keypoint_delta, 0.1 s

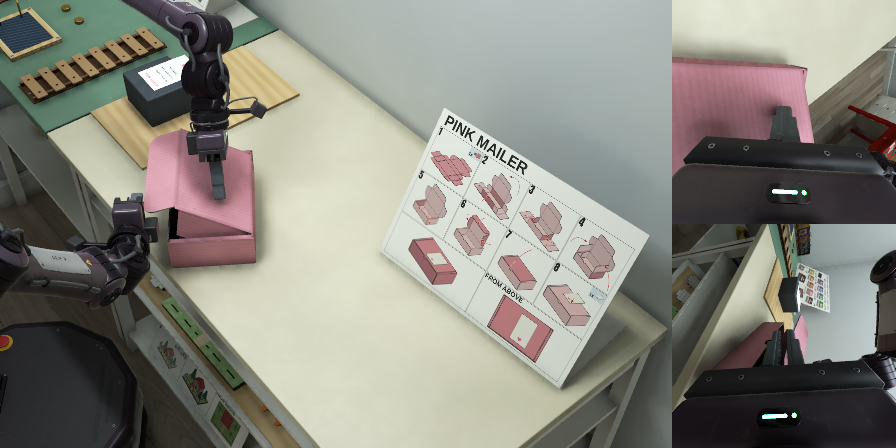R -362 1165 1160, -8 25 96, -1 -97 25, 8. L -218 1166 1189, 7 89 -45, 7 -46 -89, 0. Base. Camera 2090, 0 73 69, 100 0 0

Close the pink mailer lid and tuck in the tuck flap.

R505487511487513492492530492 L500501500 B500500500
